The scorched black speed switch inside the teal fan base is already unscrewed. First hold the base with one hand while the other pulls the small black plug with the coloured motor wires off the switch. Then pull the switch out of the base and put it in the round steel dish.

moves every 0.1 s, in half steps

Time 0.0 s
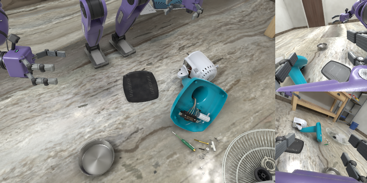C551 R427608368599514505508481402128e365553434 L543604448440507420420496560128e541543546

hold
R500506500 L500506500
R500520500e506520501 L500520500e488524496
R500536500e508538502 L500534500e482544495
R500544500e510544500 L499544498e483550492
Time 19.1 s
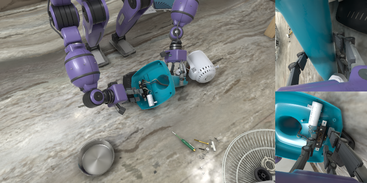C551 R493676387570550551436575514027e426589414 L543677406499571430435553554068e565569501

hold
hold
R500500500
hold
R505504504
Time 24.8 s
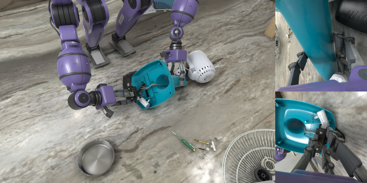C551 R483670377573551546437577515018e424589416 L543677407499571430435553555068e565569500

R502480443480520489500
R502478436479522487500 L503496501498500501500
R499480435479522487500 L506492501496498505500
R496482435480524489500 L502492499497494507500
R493482432483526490500 L504496495501488504500
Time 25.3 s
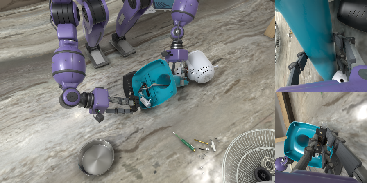C551 R483664360585548520449585511018e424589419 L544677407499570429434553553068e564570502

R488484433483526490500 L507496488499480503500
R484484434484526491500 L510494486499476503500
R479486434485528493500 L510494486498474504500
R474490433487530495500 L513496484498474504500
R466492436488530496500 L511496485499474503500
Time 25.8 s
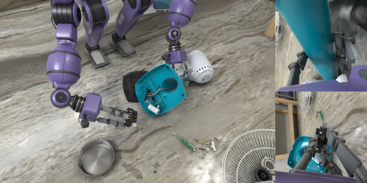C551 R478661341590542490459590511018e425590419 L548677403514570430423552537068e561572500

R463494438491530497500 L513494484498472501500
R458496442493532497500 L513494487497472502500
R450500445496532501500 L516496491499474503500
R445502451498532504500 L518498490498474501500
R440504454501532504500 L523496491499474498500
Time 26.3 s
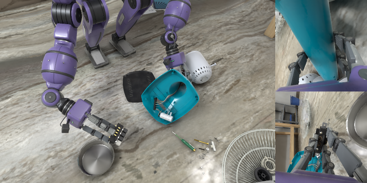C551 R465660325583540461463591517018e425590419 L552677400532571437416552516068e556577497

R435508462502532506500 L520496491498476501500
R431510467505532507500 L523498494500474500500
R430514475508530509500 L522500497501474497500
R430514483510528510500 L522500497501474497500
R443512491508522509500 L522498497502474499500
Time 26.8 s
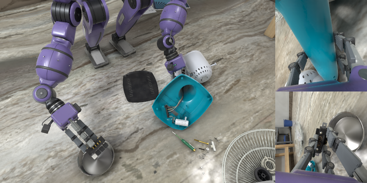C551 R446663317565549442464587533018e424590422 L558677398547571448415553495068e549581492

R459510497507516507500 L524498500502474499500
R477506499 L523500501501474497500
R493502500501502502500 L523498501501476497500
R500500500 L517498500500480500500
L516498501500486500500
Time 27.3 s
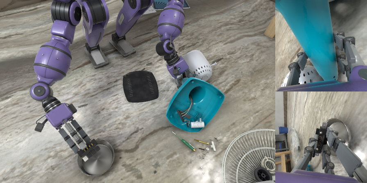C551 R440665316559553439463585538018e424590424 L563678397558572463419553476068e544584487

L509498503499494498500
hold
hold
R505508497
R511520495
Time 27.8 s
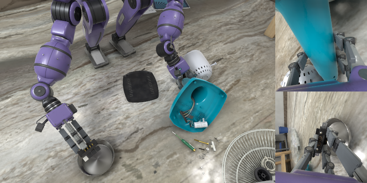C551 R441665316559553439463585538018e424590423 L564678397559572464420553473068e543584486

R516534491
R519542489
R519546489
R518546490
R511538495
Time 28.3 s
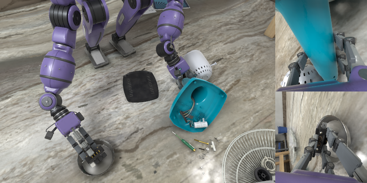C551 R446677313560552439464585538018e426589412 L564678397559572464420553473068e543584486

R503528498
R500520500
R501514502
R502506499
hold
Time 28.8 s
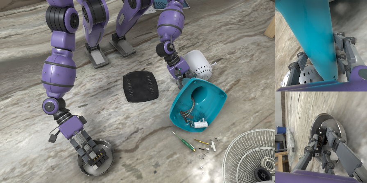C551 R447682313559553439463585538018e425588406 L564678397559572464420553473068e543584486

R500502500
hold
L500498500500500500500
hold
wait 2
L500498500500500500500
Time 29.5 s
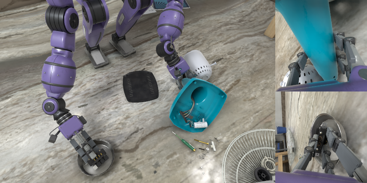C551 R447682313559553439464585538018e425588406 L564678397559573465419553473068e543584486

hold
hold
hold
R500502500501500502511 L500498500500500500525
L500500500
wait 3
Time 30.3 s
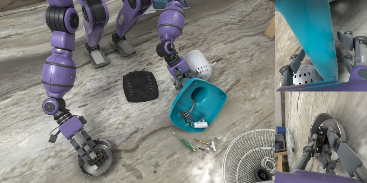C551 R447682313559553439463585538027e425588406 L564678397559573465419553473094e543584485

R500500500
hold
R492494506 L495492506499502498500
R486484515 L487476513498502497500
R475462524 L474458522
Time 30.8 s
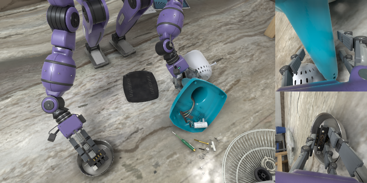C551 R445680314559554439463584539029e425588410 L562675398560572464420553473094e543584488

R470440530 L462444526
R477446523e479504568 L466456521
R491474508e460498534 L487480509
Re448496509
Re445492504 L500500500
